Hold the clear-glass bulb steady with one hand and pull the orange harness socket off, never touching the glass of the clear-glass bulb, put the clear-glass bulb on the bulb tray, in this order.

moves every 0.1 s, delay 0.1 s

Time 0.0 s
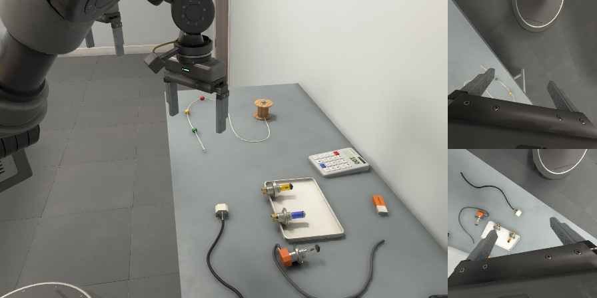C533 R488587411500600500419500558110e464507353 L422576491500600500419500558110e354502489

hold
R507504496500499500500 L504505499498498500500
R517512488500497500500 L510513496495495501500e510510504
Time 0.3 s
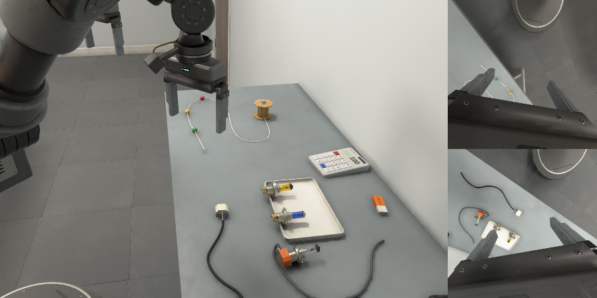C533 R488587411500600500419500558110e464507353 L422576491500600500418500558110e354502489

R527519482499492500500 L514519494491492502500e514513506
R531522480498487500500 L515518493488489503500e513516512
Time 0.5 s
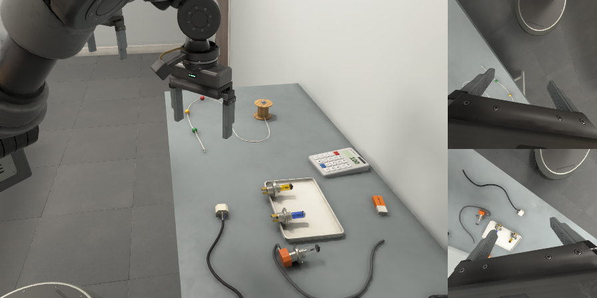C533 R492590408500600500417500555110e465509352 L425579490499600495416502554110e356504490

R529521481497483500500 L513516493487487503500
R524518483497481500500 L510513494486487503500
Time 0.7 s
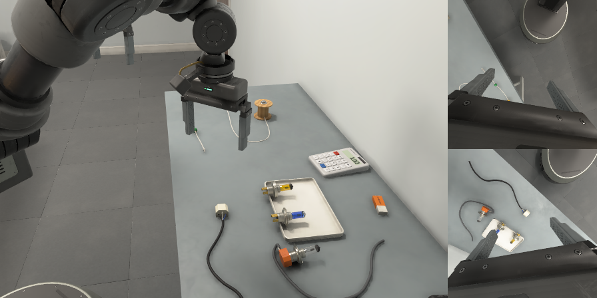C533 R499594403499600499411500546110e468512351 L428583488497599486412504546110e359507492

R520515486497480500500 L508511494485487503500
R518514487497480500500 L508510494485486503500
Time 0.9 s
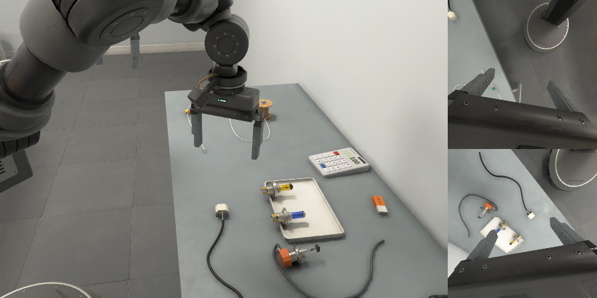C533 R504598400499600497406500534110e470514351 L430586487497597476407506537110e361511496

R516513489497480500500 L509510494486486503500
R514512490498480500500 L509509495486487503500
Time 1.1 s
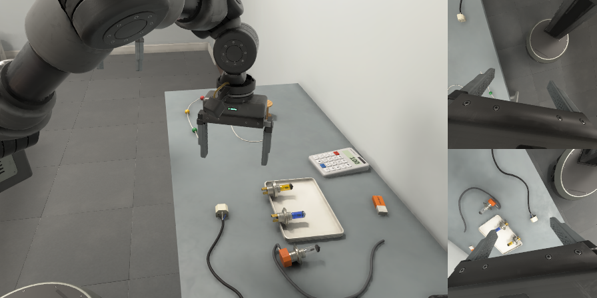C533 R508601397500600494402501519110e471515352 L432588486498594466404507527110e363516502

R513511491498480500500 L508508494486487502500
R513510491497480500500 L508508495486487502500
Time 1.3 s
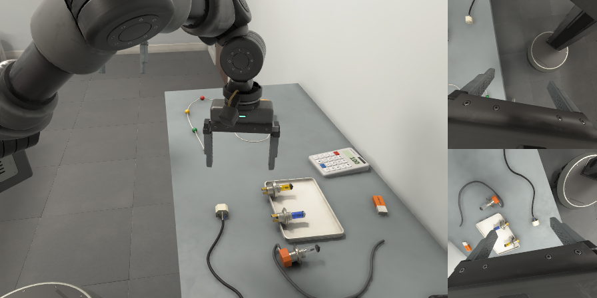C533 R511604395500600493400500505110e472515353 L434590484499590456402507517110e364521506

R512510492497481499500 L508508495486487503500
R512510492498480499500 L509508495485486503500
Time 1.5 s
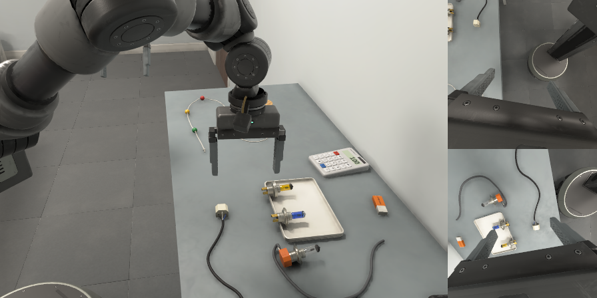C533 R513606394501600491400500490110e473516354 L435591483502585448400507507110e364527512

R511511492498480500500 L509507495485486503500
R510510493497480500500 L508506495486487503500
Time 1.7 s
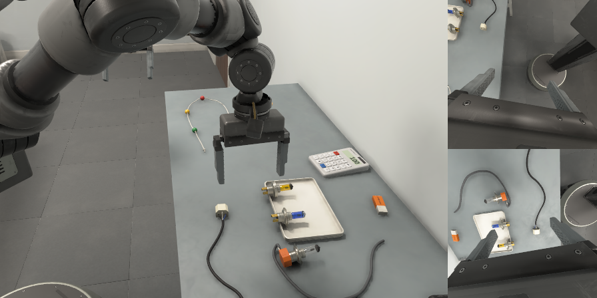C533 R516608392503599490403500476110e474516355 L437593482506579439400504496110e364533517

R510509494497480500500 L509507495486487503500
R509509494497481500460 L509507496486487503475
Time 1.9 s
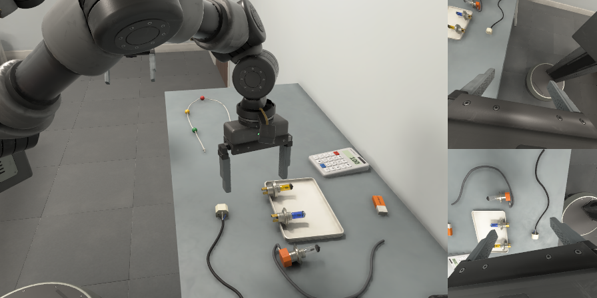C533 R518610391504599489408499462110e475517356 L439595481510573432401501486110e363539522

R509510493497481500460 L509507496486486503500
R509509494498480500460 L509507496486487503500
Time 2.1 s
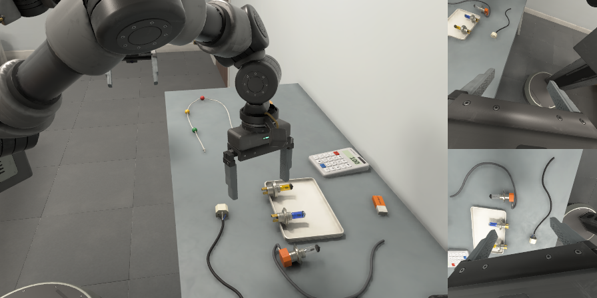C533 R520612389506599487414498449109e476517357 L441596480515566426403497477110e362546527

R509509494498480500460 L510507496485487502500
R509509494498481500473 L510507496485487502500
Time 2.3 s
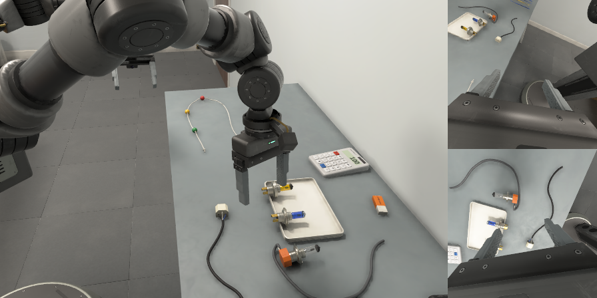C533 R522614388507599487422497437081e476518357 L443598479521559422406492468085e361554531

R509510494497481500500 L510507497486486503500
R508510495497480500500 L510507497486486503500
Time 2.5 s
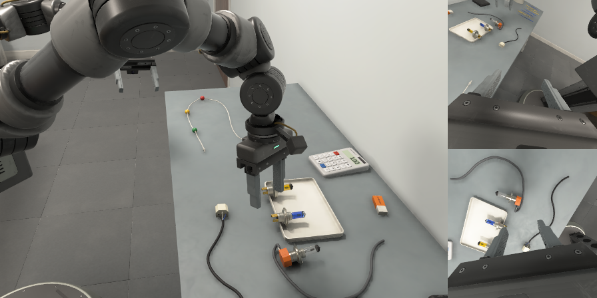C533 R524616387509599486432496427062e477519358 L445599478528551418409486460085e359563534

R508510495497480500500 L510507496486487503500
R508509495498480500500 L511508496486487503500
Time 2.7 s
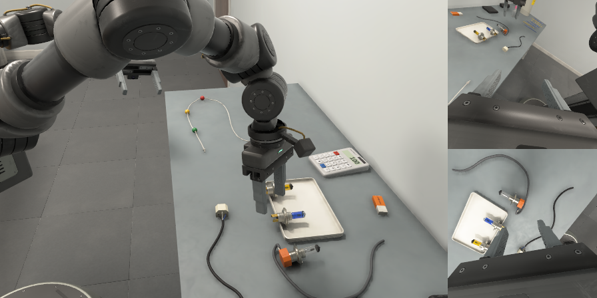C533 R526619386511598485444494418062e478519358 L448601478535543417414480453085e357571536

R508510495498481500500 L512509496486487503500
R508510496498480500500 L512510497485486503500
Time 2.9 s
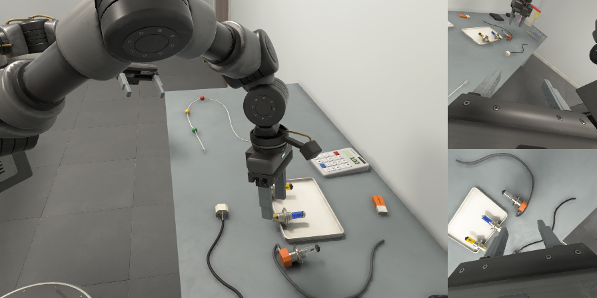C533 R527621384513598486456493410062e478520358 L450602477542536417419473448085e355579538

R507511495497480500500e503502503 L512509498486486503500
R507511496497480500500e503502503 L512510498486487503500
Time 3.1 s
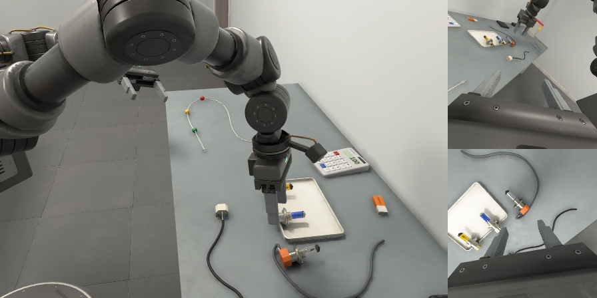C533 R529623384514598486469491405062e479521358 L453605476549528418426465443085e354588538

R508512496497480500500e504505501 L514512497486486503500
R508514495498481500500e504507499 L515515496486486503500
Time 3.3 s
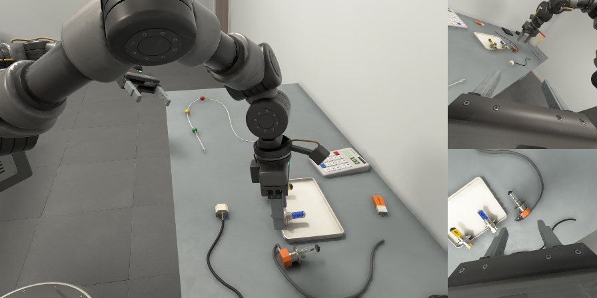C533 R530625383516598486484488402062e480521359 L455607476557521420432457440085e352596537

R508516495498481500500 L518517495486487502500
R508517495498481500500 L519520494487488502500
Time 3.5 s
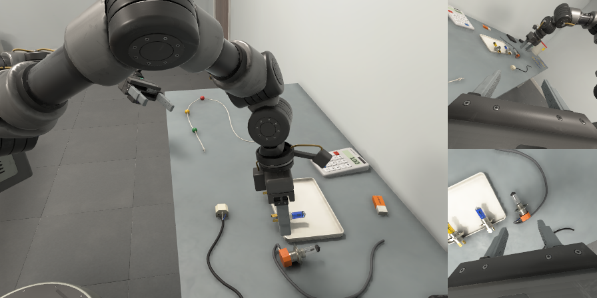C533 R532628382518597487497487401062e481523359 L459610475564515425439450438085e351605535

R508519496498483500500 L519521494490490502500
R507521496498488500500 L517520494494494501500
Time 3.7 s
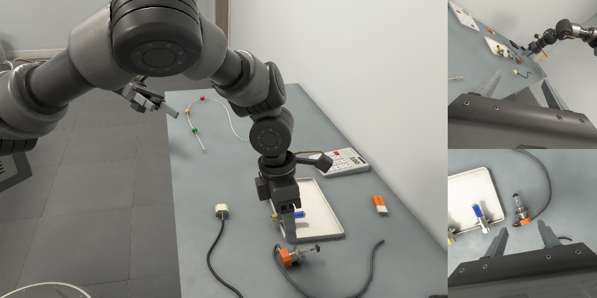C533 R534632381520597488511485402062e482525359 L463614474570510429445443439085e351612531

R505517497499493500500 L513514496497497500500
R502508499500497500500 L506507498
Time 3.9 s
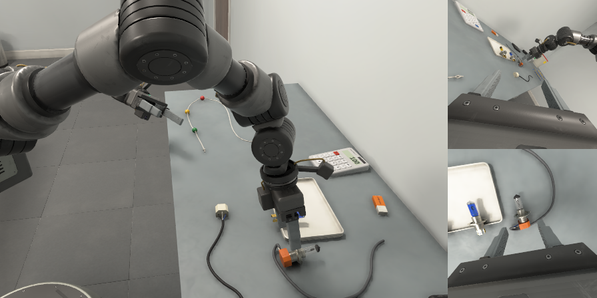C533 R535637380520597488519484403062e484527359 L466618473572507431447441439085e352617528

hold
hold
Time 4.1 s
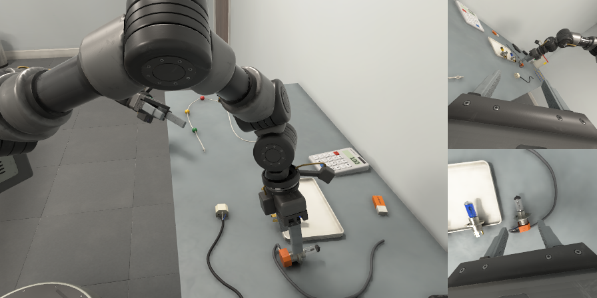C533 R536638380520597488520484403062e484529359 L467619472572507431448441439085e353618526

hold
R502511498500500500476
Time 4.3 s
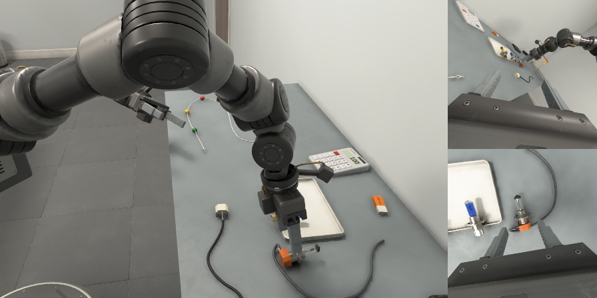C533 R535638380521597488520484403062e484529359 L467619472572507431448441439085e353618526

R503522496
R504526495
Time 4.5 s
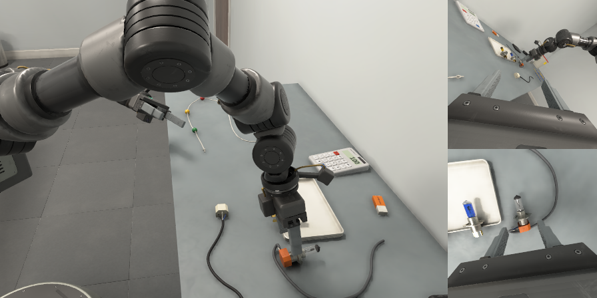C533 R536641379520597488520484403053e485530359 L467619472572507431448441439085e353618526

R505521497
R504515499
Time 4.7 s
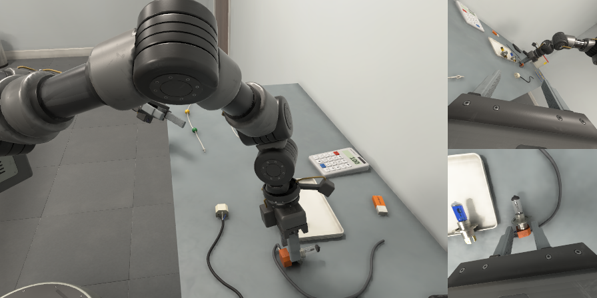C533 R537646378520597488520484403038e487534358 L467619472572507431448441439085e353618526

R503510500
R502506500
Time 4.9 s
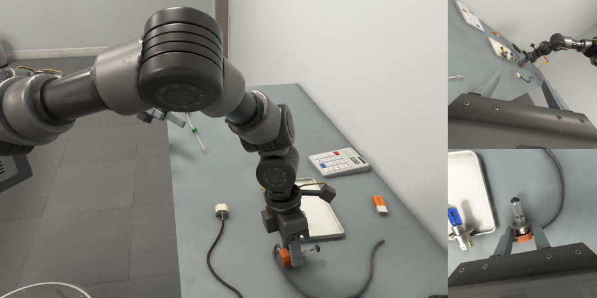C533 R538649378520597488520484403038e488537359 L467619472572507431448441439085e353618526

R502501500
hold
